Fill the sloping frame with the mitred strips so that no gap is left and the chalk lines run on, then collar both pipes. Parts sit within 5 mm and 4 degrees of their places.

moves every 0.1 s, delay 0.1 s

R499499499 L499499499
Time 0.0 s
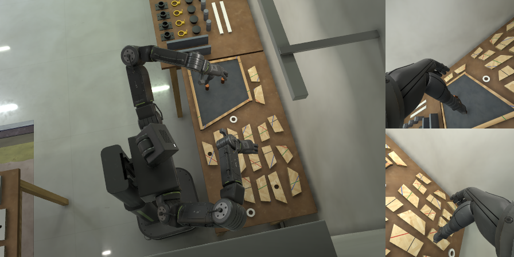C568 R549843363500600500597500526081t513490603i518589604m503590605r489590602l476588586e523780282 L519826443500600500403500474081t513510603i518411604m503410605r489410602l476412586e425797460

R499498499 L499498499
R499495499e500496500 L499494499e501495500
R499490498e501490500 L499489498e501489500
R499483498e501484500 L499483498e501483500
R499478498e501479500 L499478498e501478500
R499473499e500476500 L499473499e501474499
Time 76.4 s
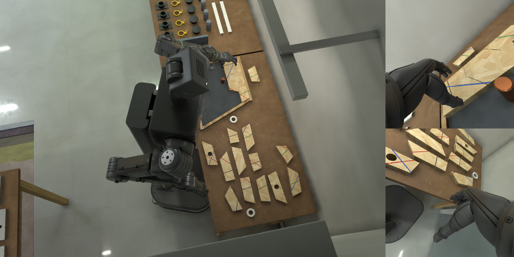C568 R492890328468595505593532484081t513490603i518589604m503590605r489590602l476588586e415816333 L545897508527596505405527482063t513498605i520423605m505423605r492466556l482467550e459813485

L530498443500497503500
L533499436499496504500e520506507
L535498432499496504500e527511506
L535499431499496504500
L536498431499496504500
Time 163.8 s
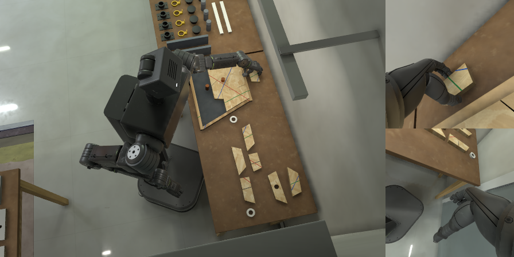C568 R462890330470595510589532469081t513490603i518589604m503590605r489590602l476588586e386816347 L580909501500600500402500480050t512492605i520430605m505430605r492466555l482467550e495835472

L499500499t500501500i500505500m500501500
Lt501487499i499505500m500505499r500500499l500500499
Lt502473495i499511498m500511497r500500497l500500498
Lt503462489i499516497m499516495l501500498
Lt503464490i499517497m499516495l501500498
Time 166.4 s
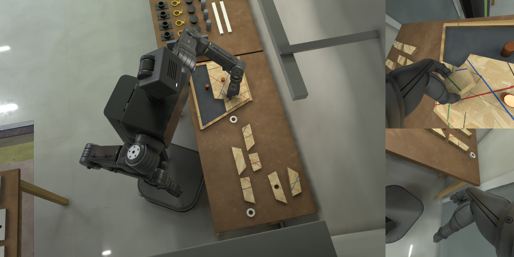C568 R462890330470595510589532469081t513490603i518589604m503590605r489590602l476588586e386816347 L543895464513595530537467587043t512489605i520433605m505433605r491464547l482465543e488813495

L468499472497550503500e521486505
L470499474498547503500e524489502
L473500477498542503500e522493499
L479503481498534503500e520498496
L484507485499526503500e515503494
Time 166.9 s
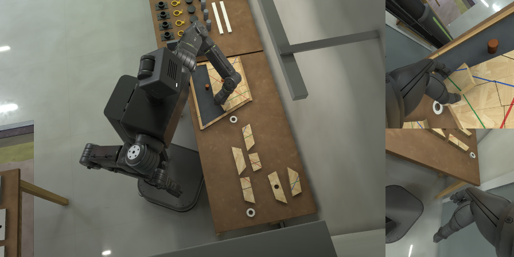C568 R462890330470595510589532469081t513490603i518589604m503590605r489590602l476588586e386816347 L530895452526596512587471541043t512489605i520433605m505433605r491464547l482465543e496807497

L490511491500516502500e511506493
L494511494500509501500e507506494
L497508497
hold
hold
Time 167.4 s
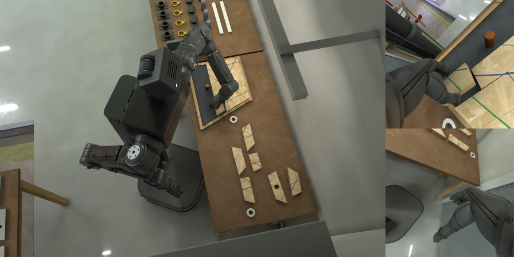C568 R462890330470595510589532469081t513490603i518589604m503590605r489590602l476588586e386816347 L525899447526597504595474518043t512489605i520433605m505433605r491464547l482465543e501809495

hold
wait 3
L501500500499500501500
L501500500499500502500t505463488
L501501500
L500503500
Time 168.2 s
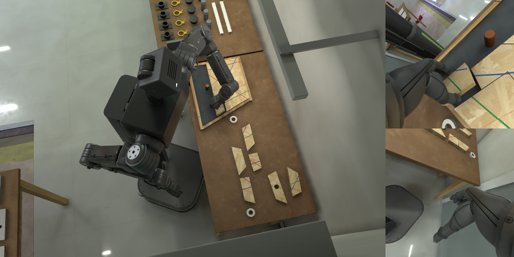C568 R462890330470595510589532469081t513490603i518589604m503590605r489590602l476588586e386816347 L526899448525597503595475518043t512489605i520433605m505433605r491464547l482465543e501809495

L500511499
L501517499
L505516501
L510509502
L509503502t502464488
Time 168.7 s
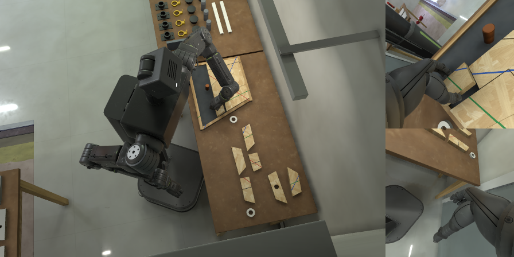C568 R462890330470595510589532469081t513490603i518589604m503590605r489590602l476588586e386816347 L526904448524597503595476518043t514489605i520433605m505433605r491464547l482465543e501813493

hold
hold
hold
L501500499t502472493i499515497m499514496
L502500500t500490499i500505500m500505499
Lt500501500i500499500m500499500
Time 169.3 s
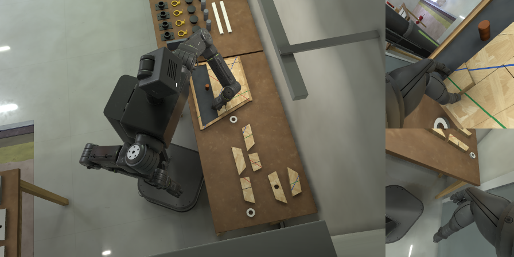C568 R462890330470595510589532469081t513490603i518589604m503590605r489590602l476588586e386816347 L528905448524597503595476518044t513489604i520433605m505433605r491464547l482465543e501814492

L503500500t500501500i500499500m500499500
Lt500502500i500499500m500499500
Lt500502500i500499500m500499500
Lt500506500i500496500m500496500r500501501l500501501
Lt500507500i499493500m500493500r500502503l500500502
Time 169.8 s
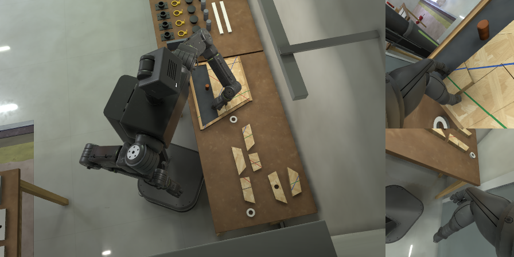C568 R462890330470595510589532469081t513490603i518589604m503590605r489590602l476588586e386816347 L529905449524597503595476518051t512492604i520429605m505429605r491464547l482465543e502814492

L501499499t500504500i499492500m500493500r500501505l500501503
Lt500501500i500497500m500497500r500501504l501502505
Lt500499500i500502500m500502500
L499498499t500502500i500501500m500501500r500500502l500500502
L499490499l500500501
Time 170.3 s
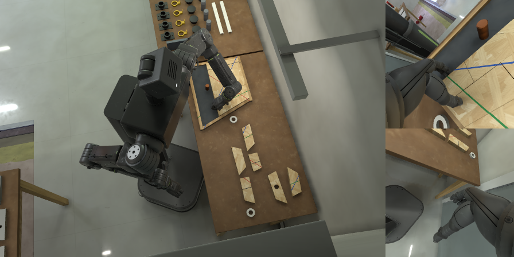C568 R462890330470595510589532469081t513490603i518589604m503590605r489590602l476588586e386816347 L530905449524597503595476518061t512497604i520423605m505423605r491466552l482467548e502814492

L500480499i500499500m500499500r500500502l500500502e507483509
L500471500m500499500e511474512
L500467500r500500502e512471513
L500471499
L499478499
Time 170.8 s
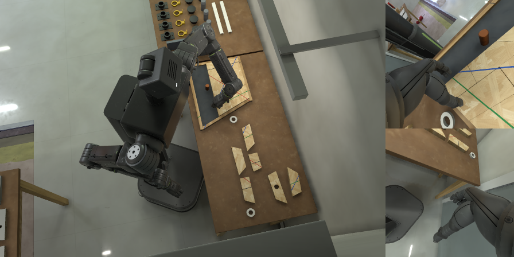C568 R462890330469595510589532469081t513490603i518589604m503590605r489590602l476588586e386816347 L530896449524597503595476518063t512499604i520423606m505423605r491466554l482467550e505806495

L499487499
hold
L500498499
hold
hold
B501498497
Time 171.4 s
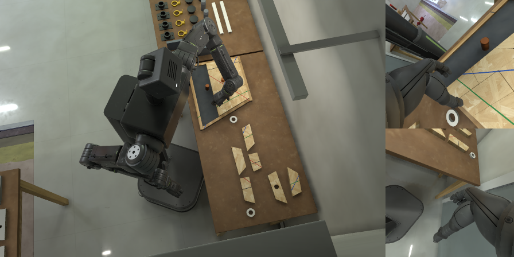C568 R462890330470595510589532469081t513490603i518589604m503590605r489590602l476588586e386816347 L529891449524597503595476518063t512499604i520423606m505423605r491466555l482467550e506802497

B503492487
B506483472
B509473457
B512465444
B513460435
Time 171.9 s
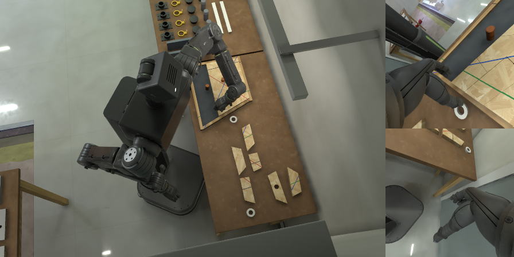C568 R458889324470595512587532462081t513490603i518589604m503590605r489590602l476588586e383816345 L534891437524597501596476512063t512499604i520423606m505423605r491466555l482467550e514802486

B514456428
B515453425
B515453424
B514455428
B512460434
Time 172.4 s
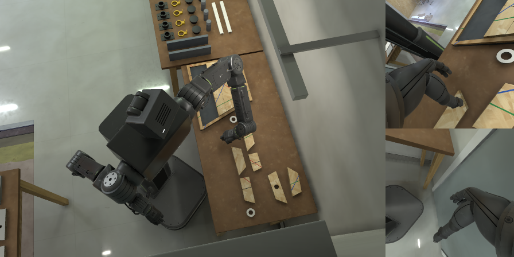C568 R439890298474595520574532441081t513490603i518589604m503590605r489590602l476588586e373816339 L541891388524597495596476486063t512499604i520423606m505423605r491466555l482467550e535802442

B511465444
B509473455
B507481469
B503491485
hold
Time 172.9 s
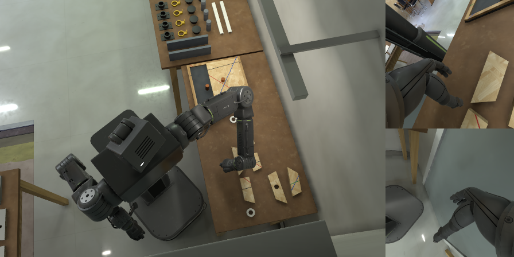C568 R420890283479595525562532428081t513490603i518589604m503590605r489590602l476588586e364816337 L538890351522597491592476468063t512499604i520423606m505423605r491466555l482467550e543802406

hold
hold
hold
hold
L502499496500494500500
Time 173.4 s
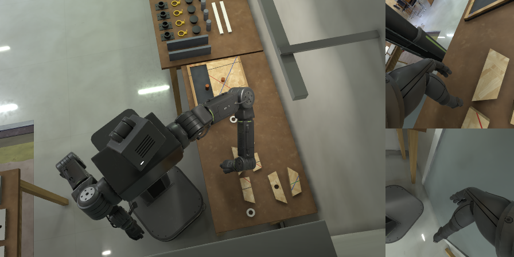C568 R421890284479595524562532428081t513490603i518589604m503590605r489590602l476588586e364816337 L539891353522597491592476468063t512499604i520423606m505423605r491466555l482467550e542802406

L506500496500488501500
L513501495500477501500
L517502493501468502500
L522502491500460502500
L524502489500455503500
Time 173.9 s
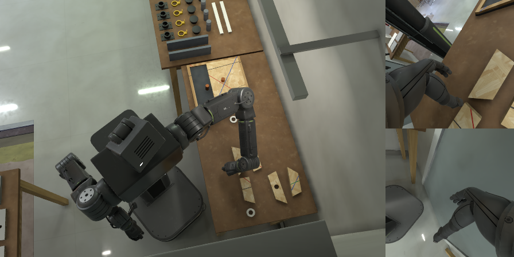C568 R421890283479595524562532428081t513490603i518589604m503590605r489590602l476588586e364816337 L542891351522597496597477490063t512499604i520423606m505423605r491466555l482467550e542802406

L526501489499452503500
L527501489499451503500
L528501489498451502500
L527502489498451502500
L527502489497451501500
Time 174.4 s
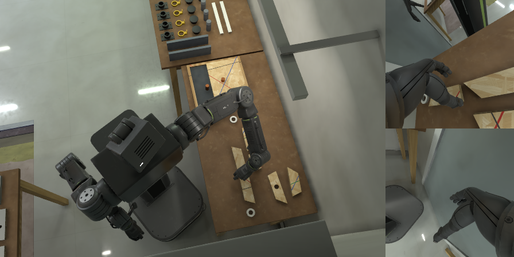C568 R421890283479595524562532428081t513490603i518589604m503590605r489590602l476588586e364816337 L553892347515598510581482557063t512499604i520423606m505423605r491466555l482467550e541802407

L527502490497450501500
L527502490497450501500
L527502490497451501500
L527502490496451500500
L526502490496451499500
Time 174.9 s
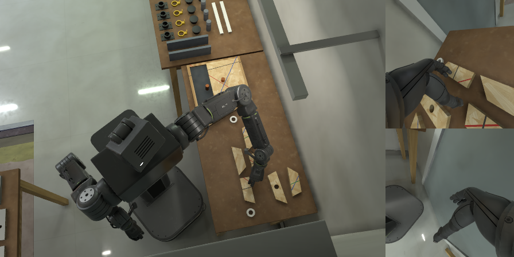C568 R421890283479595524562532428081t513490603i518589604m503590605r489590602l476588586e364816337 L565893343503599513520486597063t512499604i520423606m505423605r491466555l482467550e540802409

L526502489496451499500e488515502
L525501488496451498500e476531501
L526501489497451498500e464547497
L527501491497451497500
L528502492498450496500
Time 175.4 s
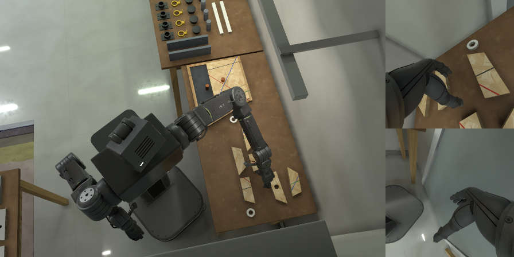C568 R421890283479595524562532428081t513490603i518589604m503590605r489590602l476588586e364816337 L577894339495600507449491585063t512499604i520423606m505423605r491466555l482467550e533811409

L527502491499450496500
L527502490499450496500
L526501490500451495500
L524501490500454495500
L521502491501458496500
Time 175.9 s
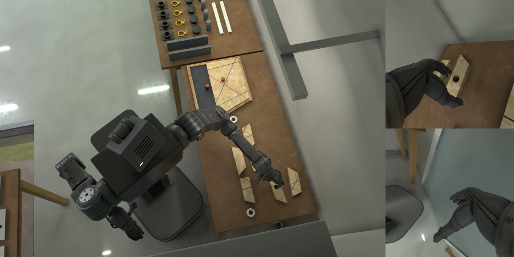C568 R421890283479595524562532428081t513490603i518589604m503590605r489590602l476588586e364816337 L589895335496600500404496528063t512499604i520423606m505423605r491466555l482467550e517834394

L517508493501466497500
L513514494501474497500
L508518496501484498500
L504518497501491498500
L501512498
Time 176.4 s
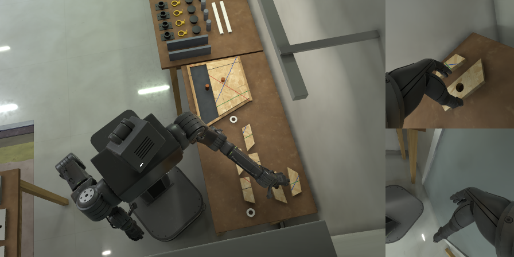C568 R421890283479595524562532428081t513490603i518589604m503590605r489590602l476588586e364816337 L597900332499600499402499479063t512499604i520423606m505423605r491466555l482467550e515842375

hold
hold
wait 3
L500500501
hold
hold
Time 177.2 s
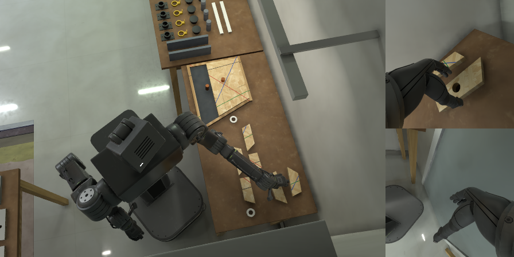C568 R421890283479595524562532428081t513490603i518589604m503590605r489590602l476588586e364816337 L597903332500600500403500477063t512499604i520423606m505423605r491466555l482467550e515843372

hold
L500506500t500497500i500502500m500503500
L500513500500500501500t500495500i500504500m500505500
L499516500t500495500
L499514500t500495500i500504500m500505500
L499508500t500495500i500504500m500505500
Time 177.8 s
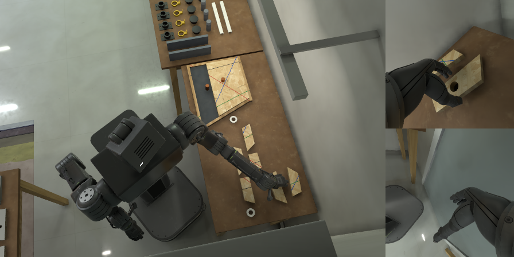C568 R421890283479595524562532428081t513490603i518589604m503590605r489590602l476588586e364816337 L597907332500600500403500476056t512495604i520426606m505427605r491466555l482467550e516843371

Li500504500m500505500
Lt501500500i500504500m500505500
Lt500501500i500505500m500501500
hold
Li500505500
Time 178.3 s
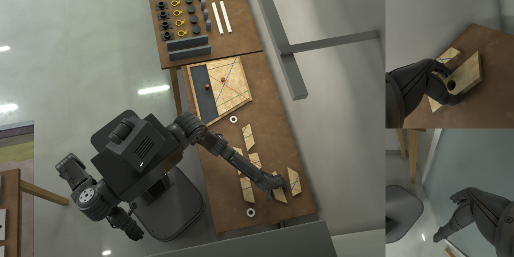C568 R421890283479595524562532428081t513490603i518589604m503590605r489590602l476588586e364816337 L597909332499600500403499477048t513493604i520432606m505432606r491466555l482467550e516843370

Lt501486499i500505499m500507498r500500499l501500499
Lt502472495i499511498m500513496r500500498l501500498
Lt503462490i499516497m499518495
L499497501i499517497m499517495r500500498l501500498
L495484507t503463489i498519496m499519494r500500498l501500498e497499516
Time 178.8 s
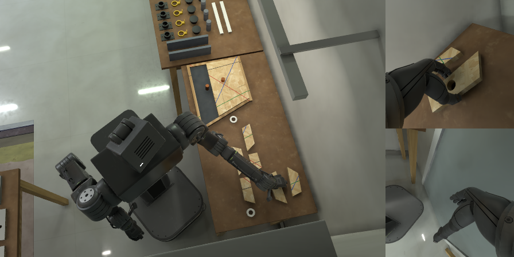C568 R421890283479595524562532428081t513490603i518589604m503590605r489590602l476588586e364816337 L597909332499600500403499477044t513490604i520434605m505434605r491466553l482467548e516843370

L490469517r500500498
L481458531r500500498l500500498
L474455545
L467463556500501500500r500500498l500500498
L463473563
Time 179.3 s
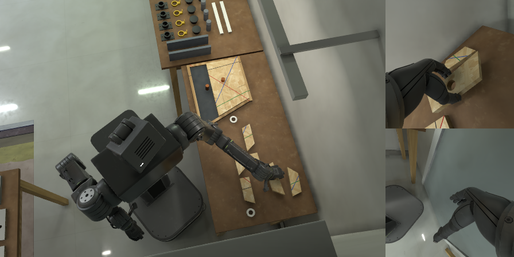C568 R421890283479595524562532428081t513490603i518589604m503590605r489590602l476588586e364816337 L589894346500600500403500477043t513490605i519434605m505434605r492466550l482467546e507841389

L461486567r500499498l500499498e458477560
L460493568500501500500e456472556
L460498569e454468551
L460499568e454466545
L461500568501501500500r500499499l500499499
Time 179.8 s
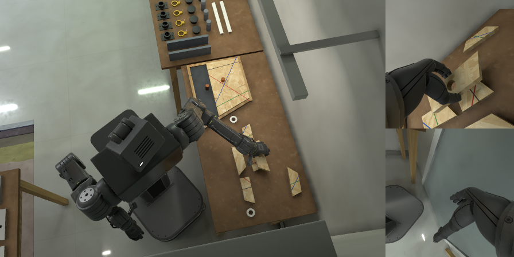C568 R421890283479595524562532428081t513490603i518589604m503590605r489590602l476588586e364816337 L572890376500600499402500478043t513490605i519434605m505434605r492465548l482466544e487829412

L461500568
L461500568
L461500568e453468514
L461500567500501501500e456470508
L461500567
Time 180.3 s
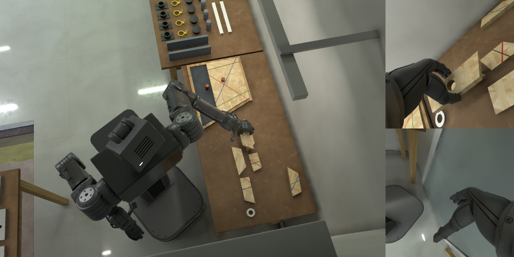C568 R420890284479595524562532428081t513490603i518589604m503590605r489590602l476588586e364816337 L556890403500600499402500479043t513490605i519434605m505434605r492465548l482465543e472815422

L461499568e466472504
L462499568501500500500e465484494
L462499568e466496486
L462499567e473499486
L461500567501501500500e482500490
